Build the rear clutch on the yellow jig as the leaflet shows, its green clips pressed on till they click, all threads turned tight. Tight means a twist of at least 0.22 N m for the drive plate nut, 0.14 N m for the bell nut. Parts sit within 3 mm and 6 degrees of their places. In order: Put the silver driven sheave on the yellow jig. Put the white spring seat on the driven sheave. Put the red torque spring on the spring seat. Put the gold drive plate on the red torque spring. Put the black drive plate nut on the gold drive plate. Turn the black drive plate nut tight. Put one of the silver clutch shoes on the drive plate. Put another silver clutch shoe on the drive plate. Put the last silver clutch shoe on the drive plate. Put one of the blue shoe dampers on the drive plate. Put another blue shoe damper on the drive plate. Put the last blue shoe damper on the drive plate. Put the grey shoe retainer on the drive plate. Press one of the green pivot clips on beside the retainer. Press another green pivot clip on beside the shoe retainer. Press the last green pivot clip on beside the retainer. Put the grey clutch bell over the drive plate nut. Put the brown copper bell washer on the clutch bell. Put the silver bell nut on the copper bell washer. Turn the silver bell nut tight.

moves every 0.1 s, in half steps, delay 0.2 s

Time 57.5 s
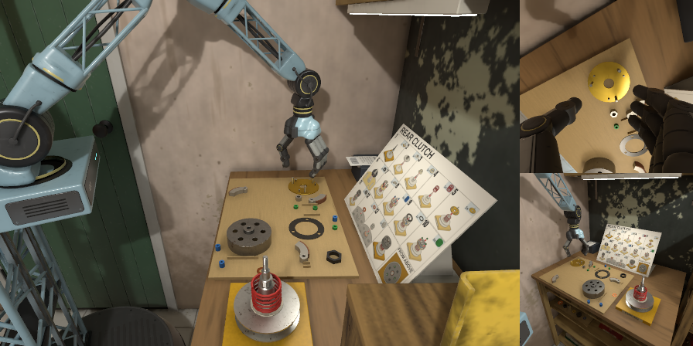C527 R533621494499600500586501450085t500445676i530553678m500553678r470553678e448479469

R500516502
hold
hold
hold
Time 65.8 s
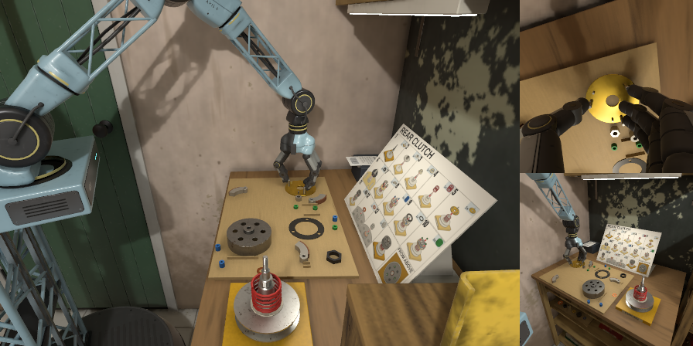C527 R530633494500600500594500467048t500459675i530543678m500530676r470542678e451481468

Rt500486504i500508502m500509502r500507502
Rt500483504i500511502
hold
Ri500503500
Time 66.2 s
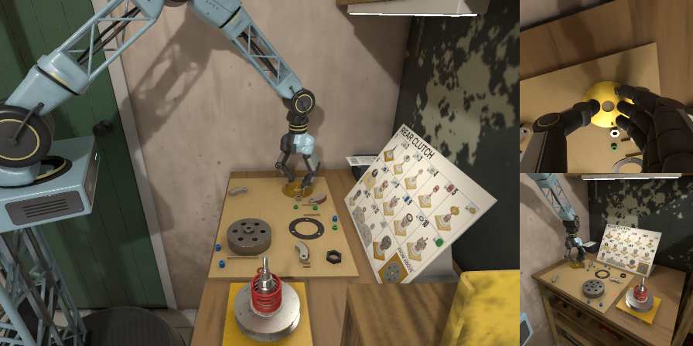C527 R530633494500600500594500467039t500471674i530533678m500533677r470533677e452481468

hold
Rr500501500
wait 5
Rt500497500i500501500m500502500r500502500
Rt500494500i500505500m500506500r500506500
Rt500491500i500508500m500509500r500509500
Rt500489500i500511500m500511500r500511500
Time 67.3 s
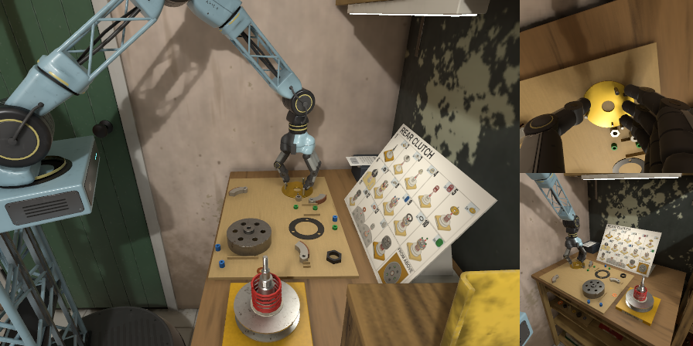C527 R530633494500600500594500467056t500459676i530539678m500539678r470539678e452481467

Rt500488500i500511500m500511500r500511500
hold
Rt500495500
hold
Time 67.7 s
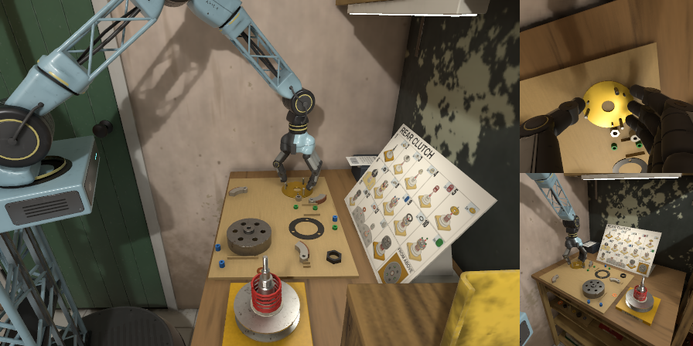C527 R530633494500600500594500467080t500448676i530551678m500551678r470551678e452481467

R500496500
R500484500
R500470498
R500466498
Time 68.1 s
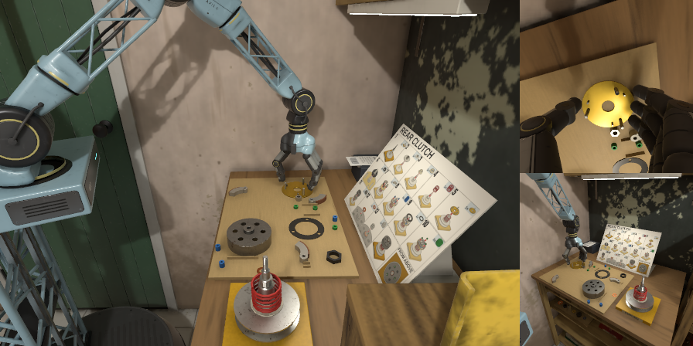C527 R530632494500600500594500467085t500445676i530553678m500553678r470553678e451481467

R500474498
R500486500
hold
hold
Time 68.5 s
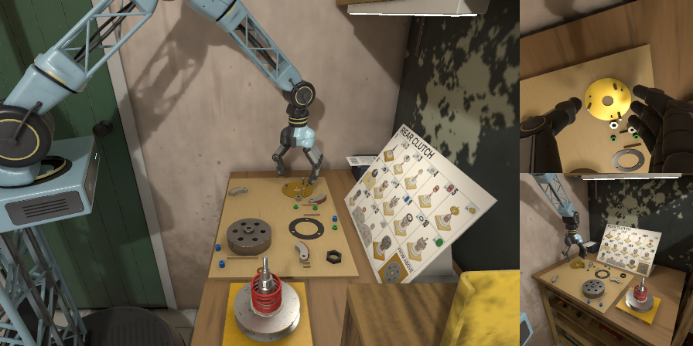C527 R530627494500600500594500467086t500445676i530553678m500553678r470553678e449478466

hold
R498500498500496500500
R495500495500492500500
R492502490500484500500
R489504486500480500500
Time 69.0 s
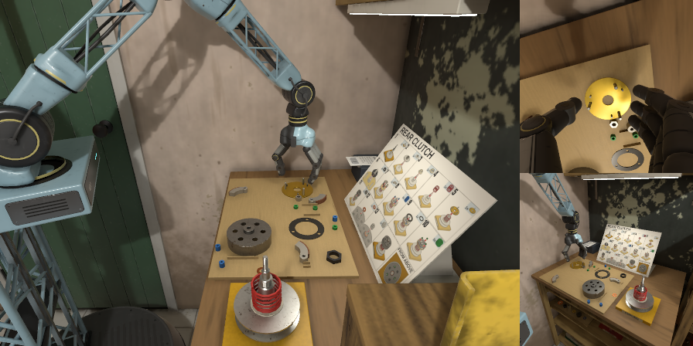C527 R529627493500600500595500469086t500445676i530553678m500553678r470553678e449477466

R489510486500478500500
R490514490500478500500
R495518495500484500500
R500518498500488500500
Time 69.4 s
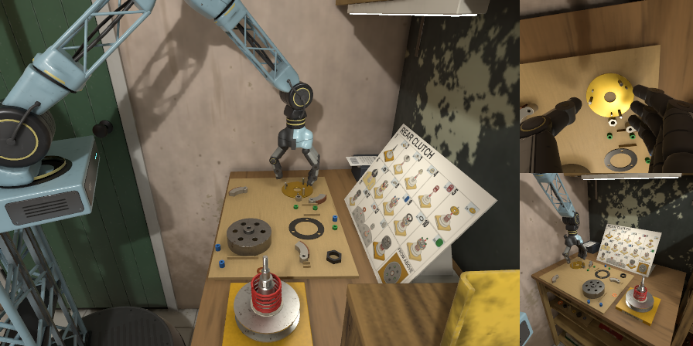C527 R527628491500600500599500484086t500445676i530553678m500553678r470553678e450477463

R500518500
R500518500
hold
R500504500
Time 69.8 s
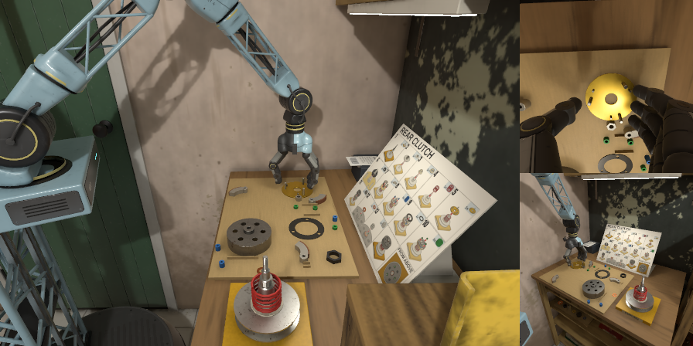C527 R527632490500600500599500489086t500445676i530553678m500553678r470553678e451479463

hold
Rt500504500i500497500m500497500r500497500
Rt500507500i500493500m500493500r500493500
Rt500511500i500490500m500490500r500490500
Rt500512500i500489500m500489500r500489500
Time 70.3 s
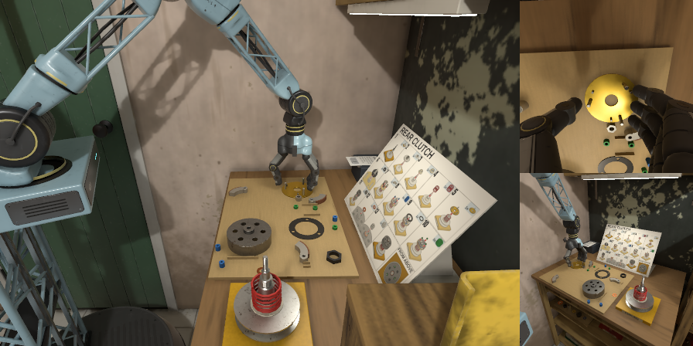C527 R527633490500600500599500489080t500447676i530551678m500551678r470551678e452479463

Rt500502500i500499500m500499500r500499500
Rt500509499i500496499m500496499r500496499
Rt500516497i500491499m500493499r500493499
Rt500521495i500488498m500490498r500489498
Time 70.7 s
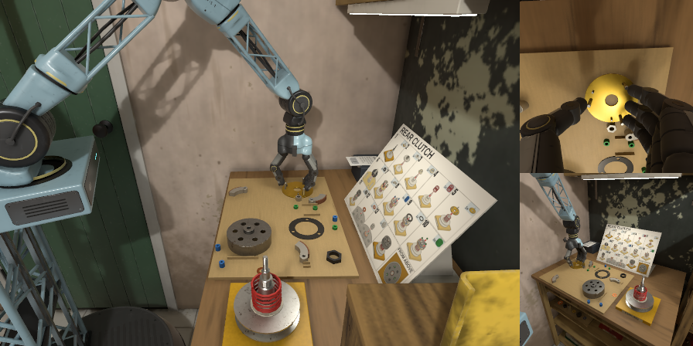C527 R527633490500600500599500489066t500455676i530544678m500543678r470544678e452479463

Rt500519496i500488498
Rt500521496i500484498m500492499r500485498
Ri500483498
hold
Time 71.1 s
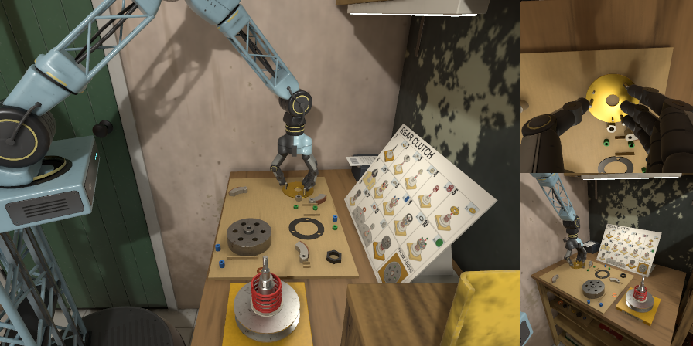C527 R527633490500600500599500489051t500459675i530544678m500533676r470543678e452479463

Ri500483497r500484498
Rt500515497i500487498r500488498
Rt500498500i500502500m500501500r500501500
Rt500485503i500513502m500503501r500512502
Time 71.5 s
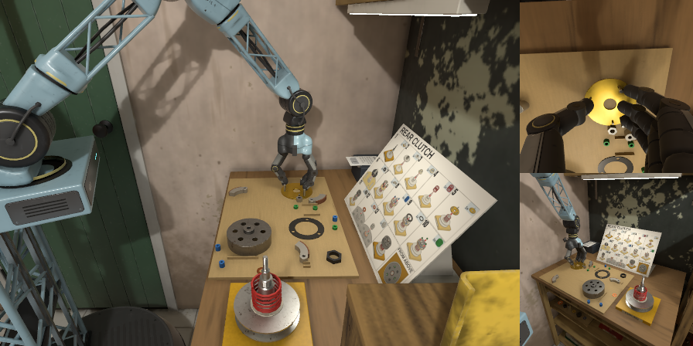C527 R527633491500600500599500489033t500473673i530532676m500529676r470531676e452479463

Rt500484503i500513502m500506501r500512502
Rt500486501i500511500m500513501r500511500
Rt500489501i500509500m500515501r500509500
Ri500505500r500506500
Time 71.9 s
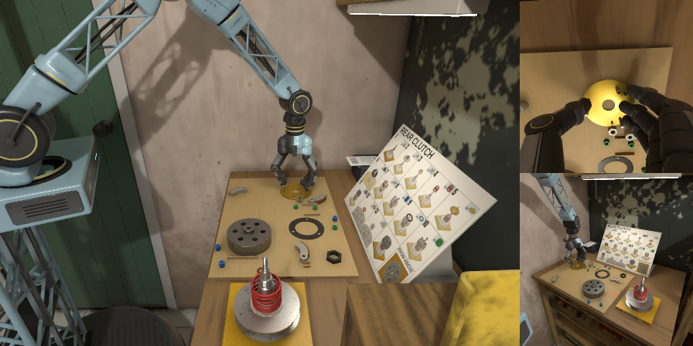C527 R527633490500600500599500489055t500458676i530545678m500536677r470544678e452479463

Ri500502500r500502500
Ri500499500r500499500
Ri500498500r500498500
hold
hold
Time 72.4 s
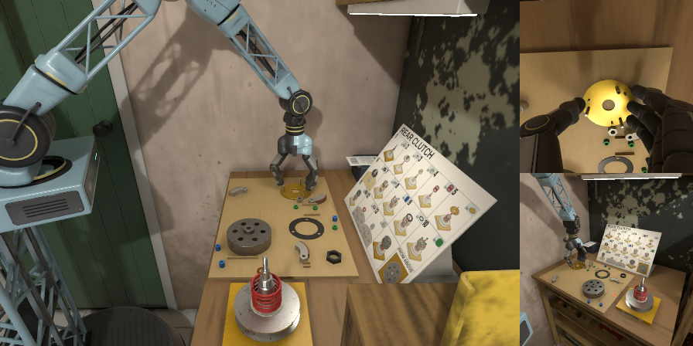C527 R527633490500600500599500489073t500451676i530548678m500547678r470548678e452479463

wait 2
R500500498500496500500t500496500i500502500m500504501r500503500
R497502495500490500500
R496502491500484500500m500503500
R493502489500480500500r500501500
R493502489498480500500
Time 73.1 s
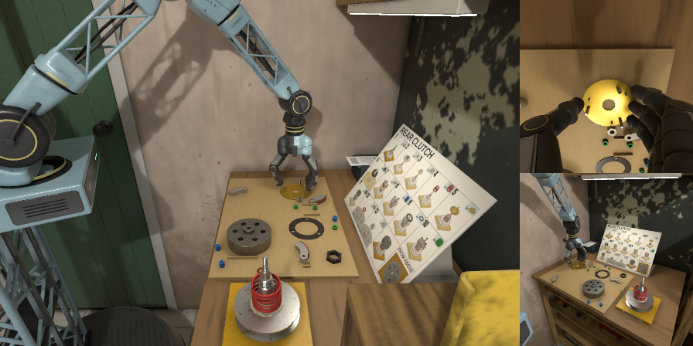C527 R526633490500600500600500495079t500448676i530550678m500550679r470550678e452479462

R494502491498482500500
R496502493500488500500
R496502493500492500500
R498502492
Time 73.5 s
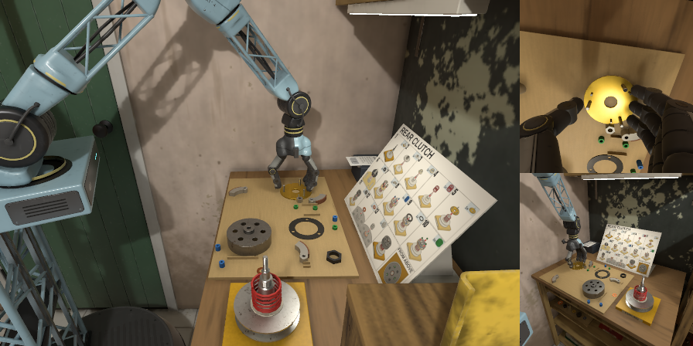C527 R525634488500600500600500507080t500448676i530550678m500551678r470550678e452478460

hold
hold
hold
hold
hold
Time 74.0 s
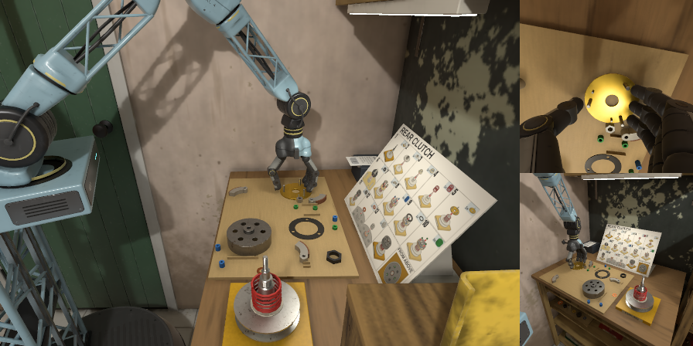C527 R525634487500600500600500509080t500448676i530550678m500551678r470550678e453478459

hold
Rt500503500i500497500m500497500r500497500
Rt500507500i500493500m500493500r500493500
Rt500510500i500490500m500490500r500490500
Rt500501500i500499500m500499500r500499500
Rt500505499i500497500m500498500r500498500
Rt500513498i500494499m500495499r500495499
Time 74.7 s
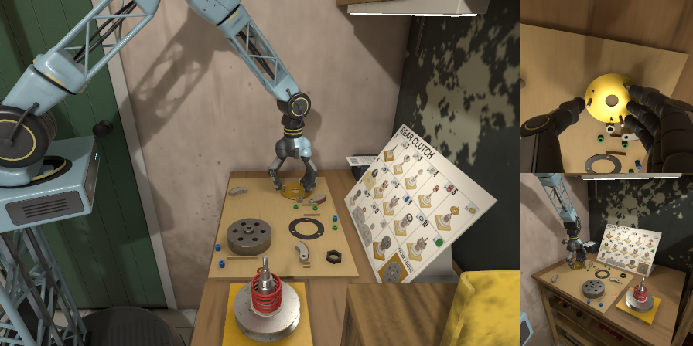C527 R525634487500600500600500509066t500454676i530544678m500543678r470543678e453478459

Rt500521495i500489498m500490498r500490498
Ri500489498r500490498
Rt500521495i500484497m500491499r500485498
hold
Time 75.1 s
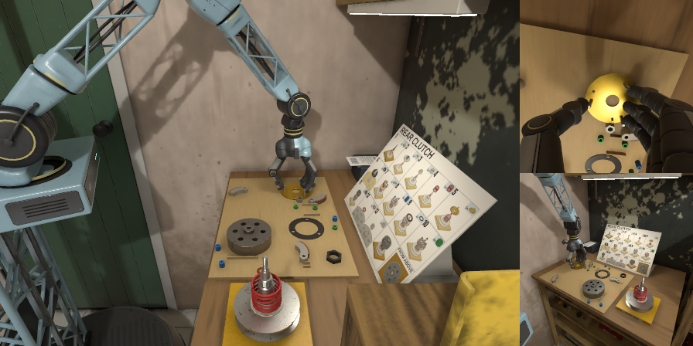C527 R525634487500600500600500509055t500458675i530544678m500536677r470544678e453478459

Ri500483498
Rm500498500
hold
hold
R500496500
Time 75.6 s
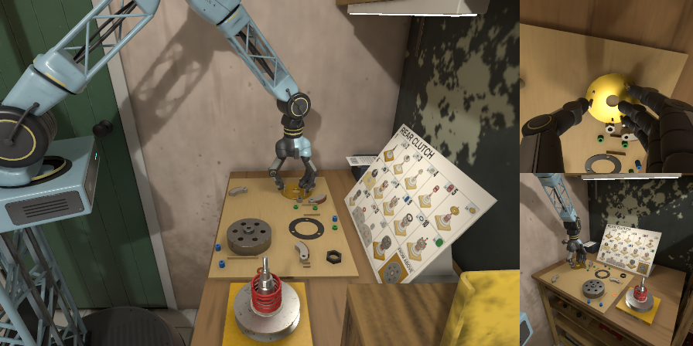C527 R525634487500600500600500509049t500458675i530544678m500530676r470543678e452478459

R500494500
R500492500
R500490500
hold
hold
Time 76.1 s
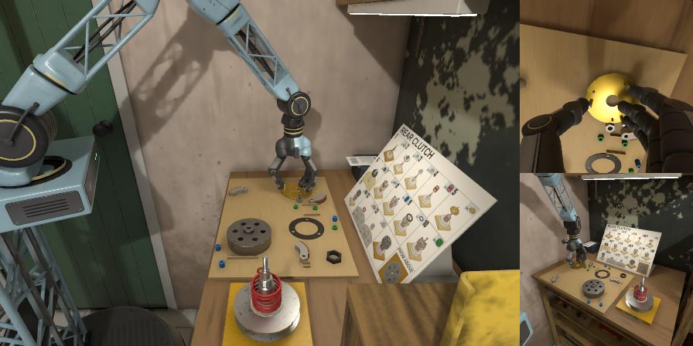C527 R525633487500600500600500509048t500458675i530544679m500530676r470543678e452478459

hold
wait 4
R500484500
R500466498
R497440488500506500500
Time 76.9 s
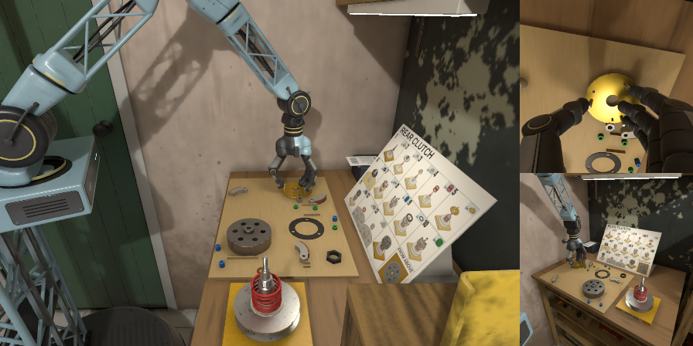C527 R525632487500600499600500509048t500458675i530544679m500530676r470543678e452477459

R492424473500514500500
R488420445502520500500
R480428422500524500500
R480436404500526500500
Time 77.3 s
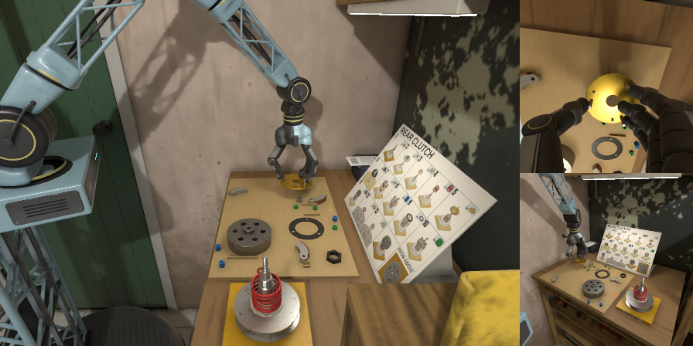C527 R524619482500600500600500501048t500458675i530544679m500530676r470543678e445468455

R477442399500526500500
R476446395500526500500
R476448395500526500500
R476450395498526502500
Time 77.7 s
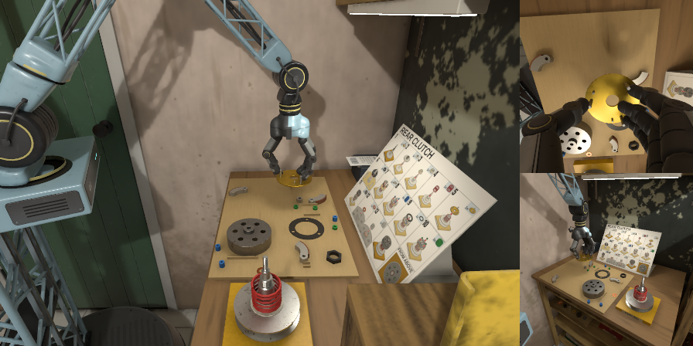C527 R519607462501600500598499483048t500458675i530544679m500530676r470543678e436458445

R476452393498528502500
R476452393500528500500
R476454393500526500500
R475454391498526500500
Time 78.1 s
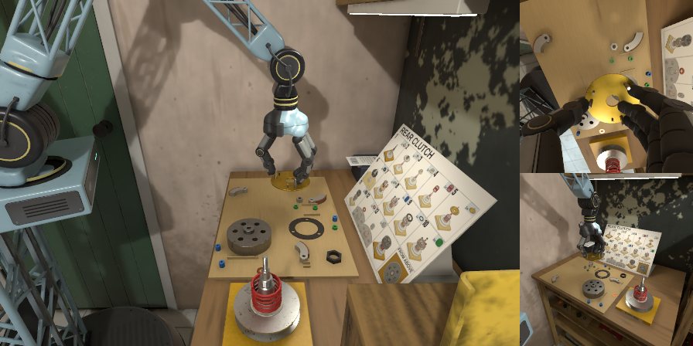C527 R515597440500600500593500464048t500458675i530544679m500530676r470543678e427451436

R475456391498526502500
R477456390500526500500
R475458391500526500500
R475460391500526500500
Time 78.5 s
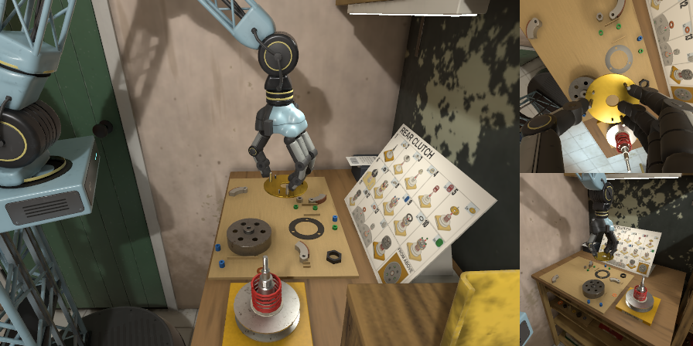C527 R509587415501600501584500445048t500458675i530544679m500530676r470543678e420446429

R475464389498526500500
R474468387498526500500
R474474385498526502500t500520496i500482496
R476480386500526500500
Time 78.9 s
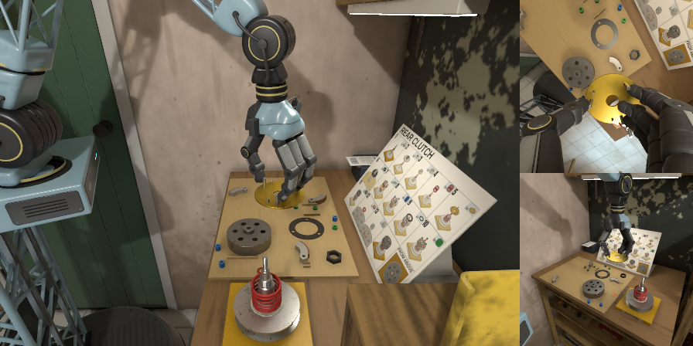C527 R505581396501600500574500433048t500458675i530544679m500530676r470543678e415443422

R477488388500526500500
R477502397498524500500
R480518410498522500500
R486538440498518500500
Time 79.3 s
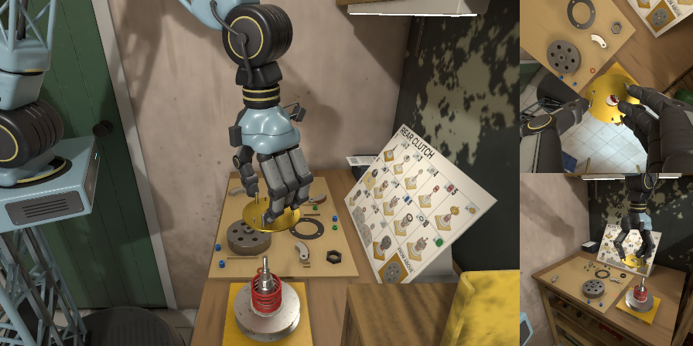C527 R500579373500600501561500420049t500458675i530544678m500530676r470543678e415443416

R493552467498514500500
R495558489
R500560498
R500554500
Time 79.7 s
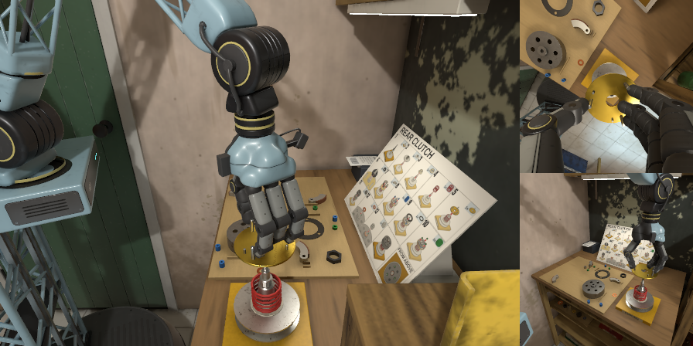C527 R498590364500600500552500415049t500458675i530544678m500530676r470543678e421447413

R500546502
R500532502500500498500
R498518500
hold
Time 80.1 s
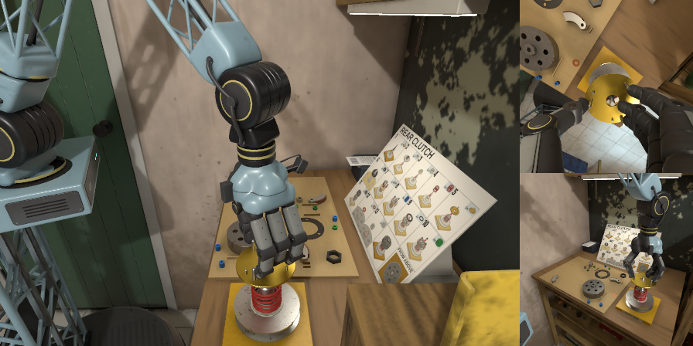C527 R498599365500600500552500415049t500458675i530544678m500530676r470543678e427450411

R498500500
hold
R500498500
hold
hold
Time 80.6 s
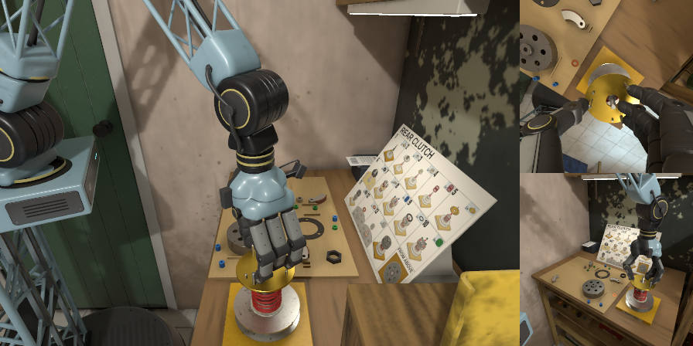C527 R498600365500600500552500415049t500458675i530544678m500530676r470543678e427450411

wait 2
R500500502500502500500
R503502503
R502506502500502500500
R500508500
R498508500
R498508500
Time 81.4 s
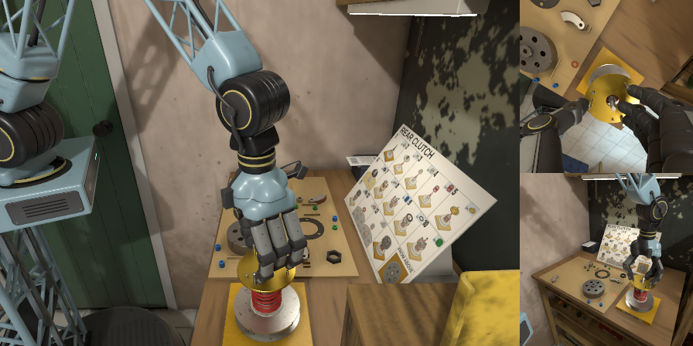C527 R498601365500600500551500414049t500458675i530544678m500530676r470543678e428451411

R500508500
R500510500
R500510500
R498508500
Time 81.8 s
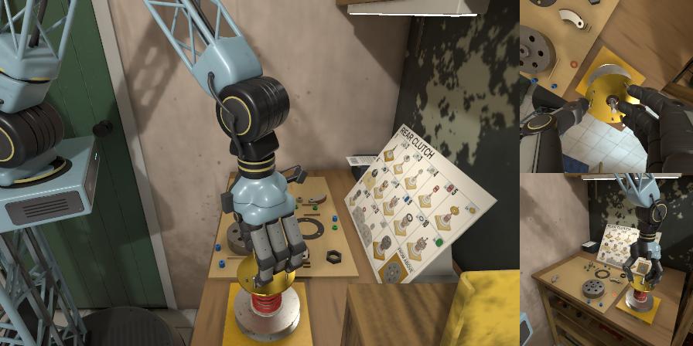C527 R498603365500600500551500414049t500458675i530544678m500530676r470543678e430452411

R500508500
R500508502
R500508502
R500508500
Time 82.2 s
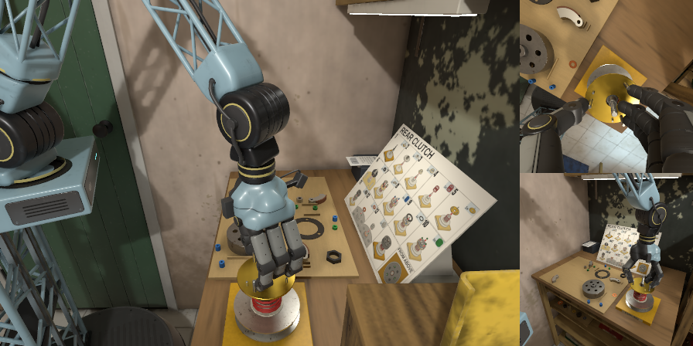C527 R498605365500600500551500414049t500458675i530544678m500530676r470543678e431453410

R500508500
R500510500
R500510500
R500506500
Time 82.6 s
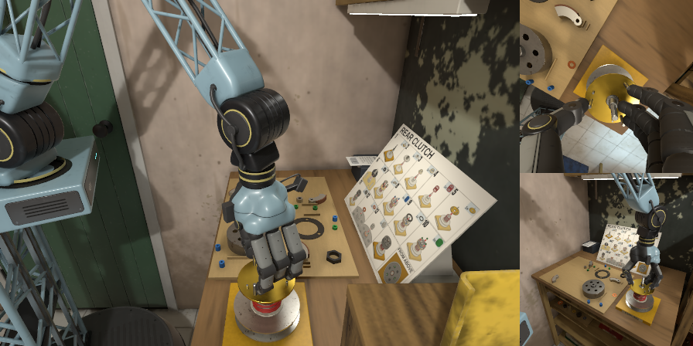C527 R498607365500600500551500414049t500458675i530544678m500530676r470543678e432454410

hold
hold
hold
R498500500t500513499i500489499m500503501r500490499
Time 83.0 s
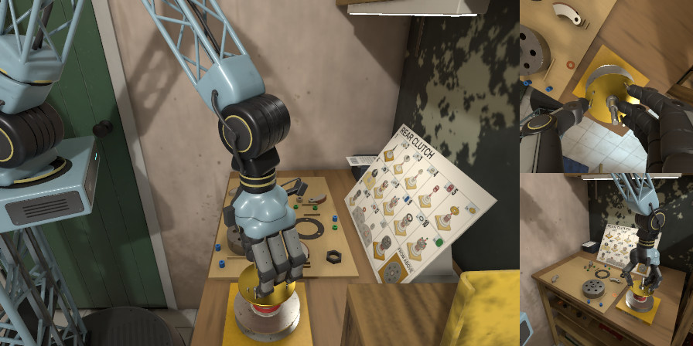C527 R498609365500600500551500414049t500458675i530544678m500530676r470543678e433454410

Rt500502504i500511503m500516505r500507502
Rt500475507i500549498m500535506r500542501
Rt500457502i500568486m500551501r500571485
Rt500455497i500555483r500560482
Rt500469494i500529485m500522496r500533484
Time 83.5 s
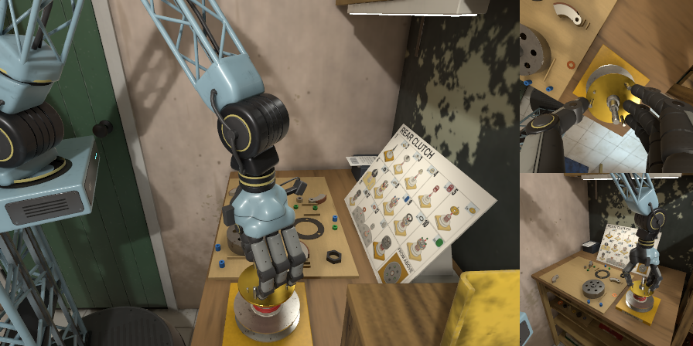C527 R498609365500600500551500414086t500446682i530574681m500555683r470569682e433454410

Rt500485495i500516489m500511497r500515490
Rt500493497i500512491r500510492
Rm500504499r500508493
R500498500t500501499m500497499r500505496
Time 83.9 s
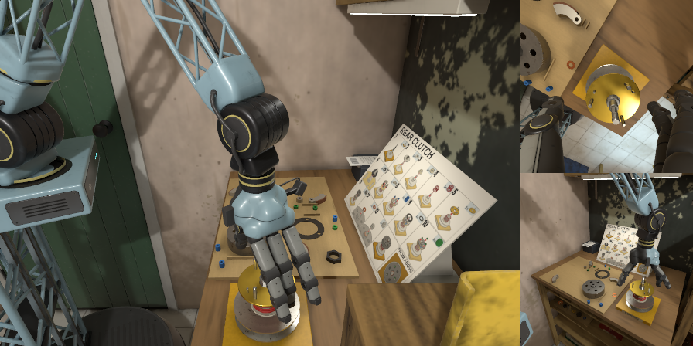C527 R498609365500600500551500414152t500410677i530620661m500588679r470618662e433454410

R500494500t500506500m500493500
R502490500t500509500m500490500
R502486502500502500500t500510500m500490500
R503484505t500509499m500490499
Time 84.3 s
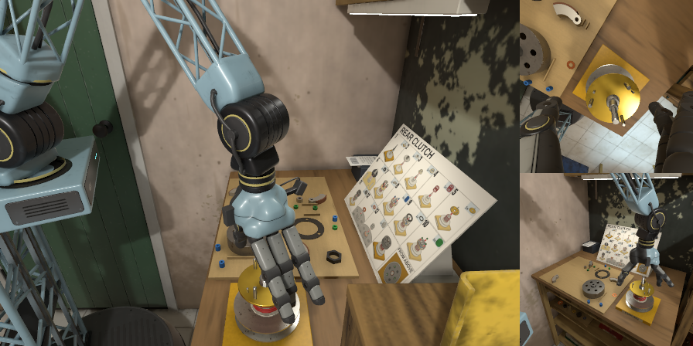C527 R498608365500600500551500414148t500413677i530623659m500584678r470625657e432454410

R506480509500502500500t500508499m500490499
R511480512500504500500t500507499m500490499
R518480514t500507500m500490500
R522484517500504500500t500507500m500489501
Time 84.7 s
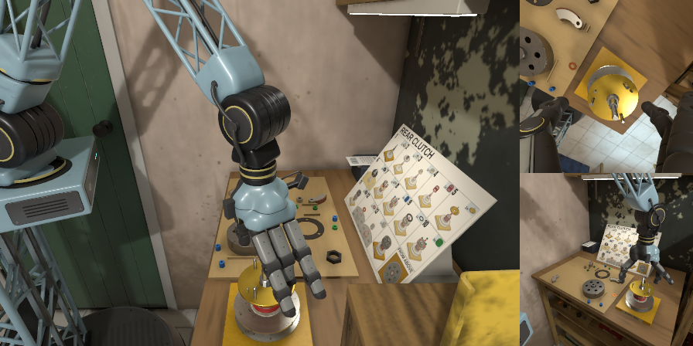C527 R499604366501600500550500413123t500424676i530623659m500570678r470625657e431452412

R528486522498504500500t500508500m500489501
R530490526498506500500t500508500m500488500
R533496529500506500500t500509500m500489500
R533502529500506500500t500509500m500489496
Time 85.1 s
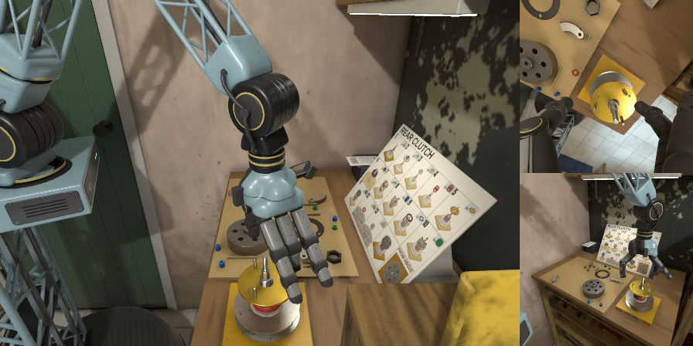C527 R504601370500600499547499412102t500432676i530623659m500557678r470625657e431453415

R533508529500504500500t500509500m500489491
R532512532500504500500t500509500m500489487
R531514530500506498500t500509500m500490486
R533516527500506498500t500509499m500496493
